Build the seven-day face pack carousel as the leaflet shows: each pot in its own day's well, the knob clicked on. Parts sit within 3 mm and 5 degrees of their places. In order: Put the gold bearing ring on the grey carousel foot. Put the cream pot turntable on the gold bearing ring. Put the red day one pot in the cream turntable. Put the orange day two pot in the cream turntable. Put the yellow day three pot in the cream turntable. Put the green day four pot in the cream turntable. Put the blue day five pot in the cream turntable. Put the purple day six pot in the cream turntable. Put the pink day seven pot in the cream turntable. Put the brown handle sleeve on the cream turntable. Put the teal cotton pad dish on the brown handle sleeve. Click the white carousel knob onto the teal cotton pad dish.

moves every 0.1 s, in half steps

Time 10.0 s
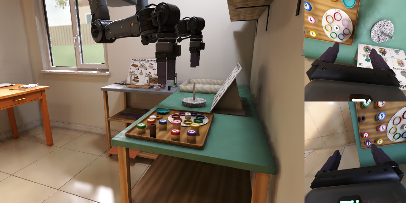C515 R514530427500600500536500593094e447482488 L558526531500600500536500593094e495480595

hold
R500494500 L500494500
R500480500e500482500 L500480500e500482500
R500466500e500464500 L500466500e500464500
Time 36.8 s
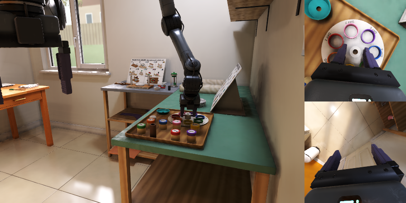C515 R452521335500600500575500566094e420473420 L545587504501587550600500497051e525471530

L500508500
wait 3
L500500500500500500460
L500500500500500500460
L500500500500500500460
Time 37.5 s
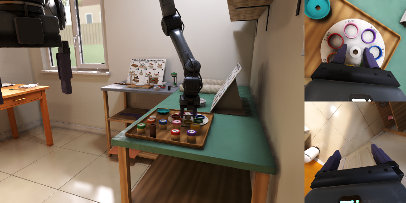C515 R452521335500600500575500566094e420473420 L546588503501587550600500497051e525472529

hold
L500500500500500500460
L500500500500500500467
hold
hold
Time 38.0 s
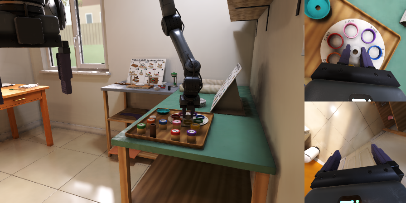C515 R452521335500600500575500566094e420473420 L546588503502587550600500497031e525472529

L500490500
L500468500
L501442507
L504420519
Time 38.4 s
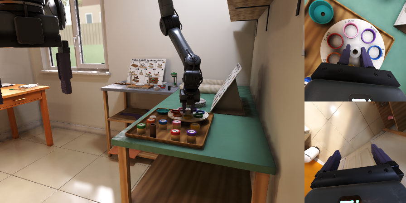C515 R452521335500600500575500566094e420473420 L545581504502587549600500497031e523471536

L512410538
L518414558
L521426575
L525438586
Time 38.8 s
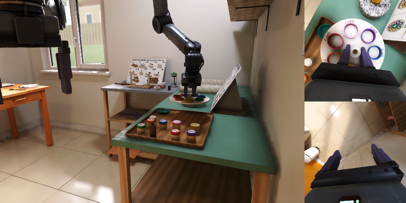C515 R452521335500600500575500566094e420473420 L549561518501587549600500497031e514467553

L527448591
L528456595
L527462597
L529462598
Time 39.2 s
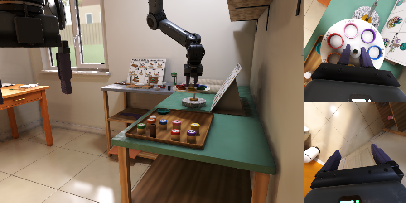C515 R452521335500600500575500566094e420473420 L555552539501587550600500497031e506460565

L529462596
L527462597
L527464597
L528466595
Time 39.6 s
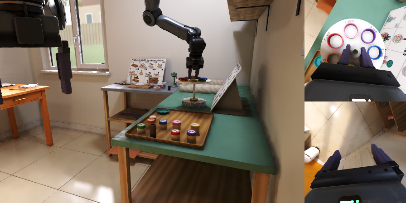C515 R452521335500600500575500566094e420473420 L561544560501587550600500497031e500454573

L527474591
L523486585
L520500573
L515516550
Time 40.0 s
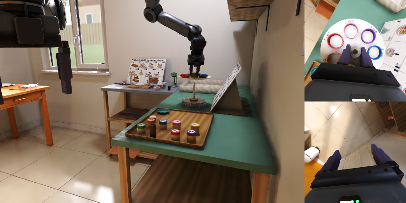C515 R452521335500600500575500566094e420473420 L566543577501587550600500497031e501447580

L508524530
L502524514
L502516505
hold
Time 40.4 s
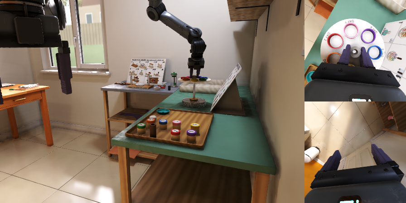C515 R452521335500600500575500566094e420473420 L567547580502587550600500497031e506445582

hold
hold
hold
L500500500
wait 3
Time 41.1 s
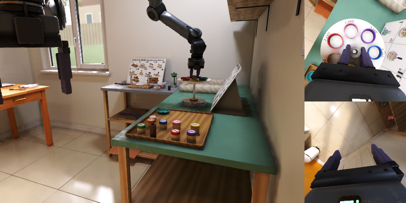C515 R452521335500600500575500566094e420473420 L567548580502587550600500497031e506445582

L503510499
L503520497
L504524495
L501526498
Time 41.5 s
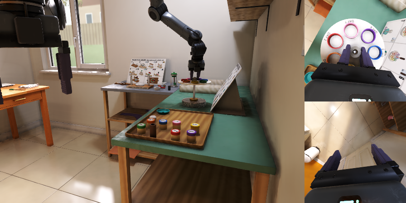C515 R452521335500600500575500566094e420473420 L567551580501587550600500497031e509446581

L500530500
L500534500
L501550498
L500564500
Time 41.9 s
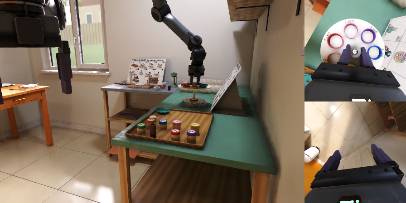C515 R452521335500600500575500566094e420473420 L567560580501587550600500497031e513448579

L500568500
L500564500
L500550500
L500532500
